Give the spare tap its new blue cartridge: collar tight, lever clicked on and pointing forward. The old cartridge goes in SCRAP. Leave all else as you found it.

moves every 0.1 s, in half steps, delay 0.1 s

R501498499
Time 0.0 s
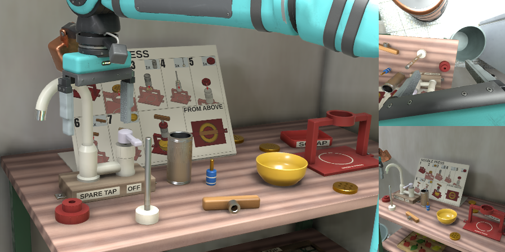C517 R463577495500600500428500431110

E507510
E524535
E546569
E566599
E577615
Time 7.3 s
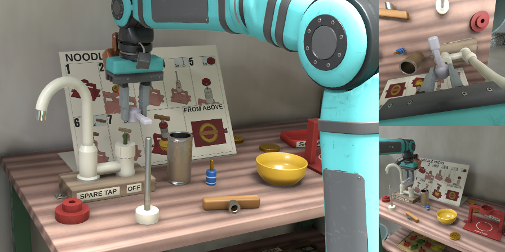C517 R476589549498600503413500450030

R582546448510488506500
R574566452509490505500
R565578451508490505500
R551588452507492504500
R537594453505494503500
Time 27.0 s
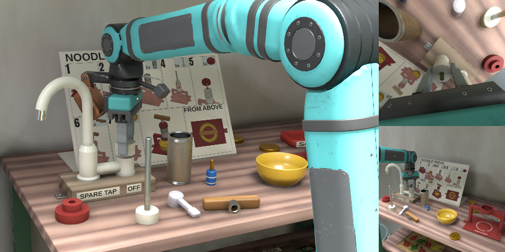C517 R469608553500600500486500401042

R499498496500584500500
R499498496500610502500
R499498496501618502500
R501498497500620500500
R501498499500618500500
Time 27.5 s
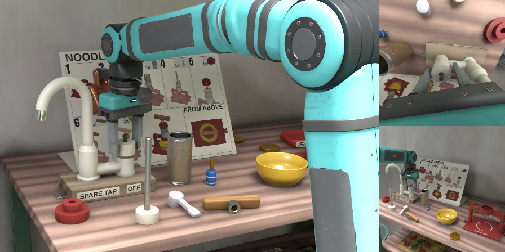C517 R469608553500600500424500435053

R501498498500616500500
R501496498500616500500
R500496498500616500500
R500498498500610500500
R500498498500574500500
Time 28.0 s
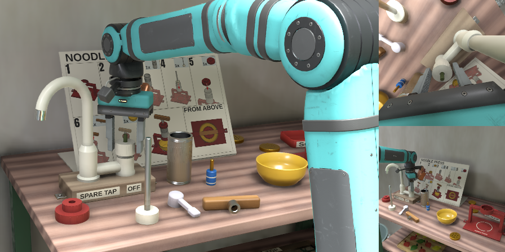C517 R469608553500600500403500525053

R502498499500526500460
R502498499500464500460
R502498499502416499460
R501498497502390499490
R501496498500382500490
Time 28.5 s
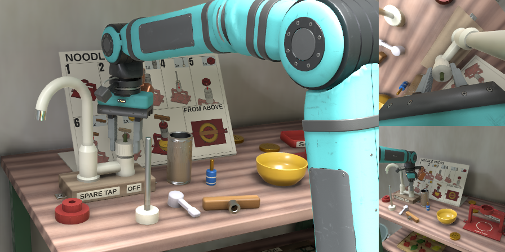C517 R469608553500600500401500514041

R502496498500382500490
R500496498500384500500
R501496498500384500500
R501494498500384500500
R500494497500384500500
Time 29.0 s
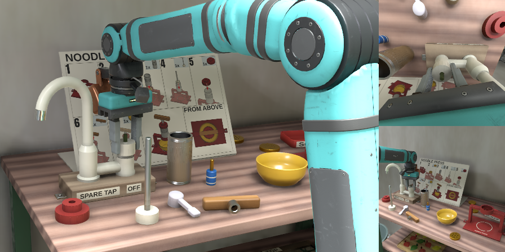C517 R469608553500600500432500426041

R500492497501390502500
R499492498501426502500
R499492496500466500500
hold
hold
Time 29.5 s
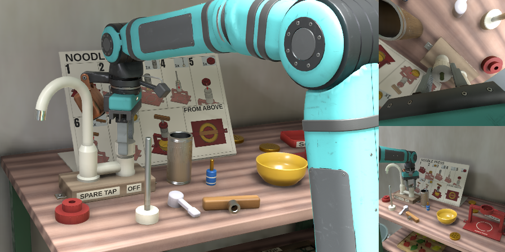C517 R469608553501600500488500401041

hold
R500492496500544502511
R500494496500588502500
R500496498500614500500
R500500500500616500500
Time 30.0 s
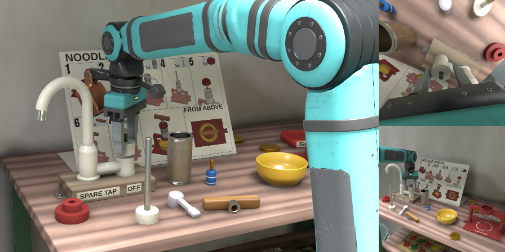C517 R469607553500600500446500416052

R500500500500616500500
R501500499500616500500
R501500498500618500500
R501500498501618498500
R501498496500616498500
